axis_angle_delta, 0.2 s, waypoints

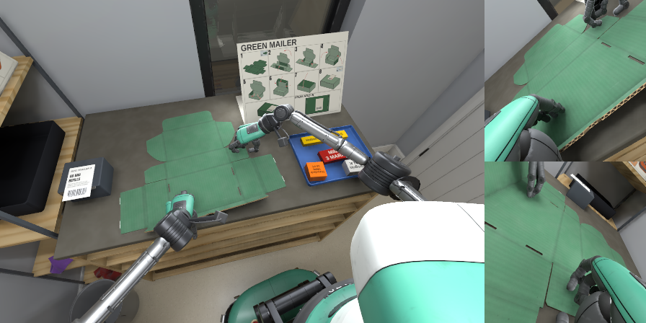R 622 -15 -2, 4 14 -99, 25 96 14, 19, tips 16 23 106, 17 71 108, 6 44 75, -10 40 66, -21 39 60. L 445 227 18, -2 1 -100, -99 15 2, 96, tips 15 13 123, 21 -106 124, 4 -107 125, -12 -107 122, -28 -103 103. Base. Camera 174 176 679, 51 -21 -84, -38 -93 1

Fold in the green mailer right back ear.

right position: 0.2 1.0 -0.2; rotation: 0.87 -0.18 0.47 0.9; gripper: 1.9; thumb: 0.0 0.0 0.2; index: 0.0 0.0 0.0; middle: 0.0 0.0 0.0; ring: 0.0 0.0 0.1; little: 0.0 0.0 -0.1
left position: -0.1 0.1 -0.7; rotation: 0.02 1.00 0.01 1.9; thumb: 0.0 -0.1 0.0; index: 0.0 0.0 0.0; middle: 0.0 0.5 0.2; ring: 0.0 0.0 0.0; little: 0.0 -0.1 -0.1
base: 0.0 0.0 0.0
